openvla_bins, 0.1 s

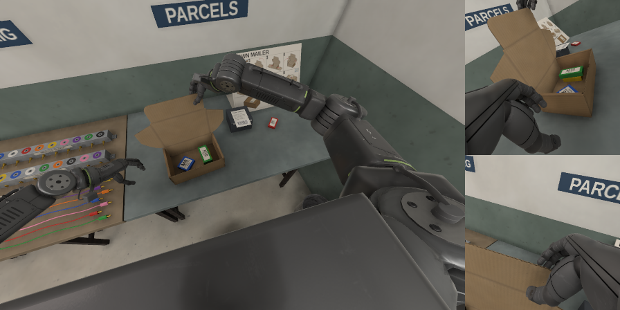R -137 -204 548, -54 50 68, -31 -87 39, 34, tips 13 16 104, 18 63 105, 4 62 105, -10 63 102, -23 65 91. L -353 75 574, 32 44 84, -40 87 -30, 45, tips 13 -11 104, 18 -68 106, 3 -68 105, -10 -69 102, -23 -70 92. Base. Head -16 58. Camera 662, 0 -52 -85

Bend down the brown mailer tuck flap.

128 128 128 128 128 128 108 128 128 128 128 128 128 128 128 128 128 128 128 128 128 128 128 128 128 128 128 128 141 128 128 128 128 128 128 128 128 128 128 128 128 128 128 128 128 128 128 128 128
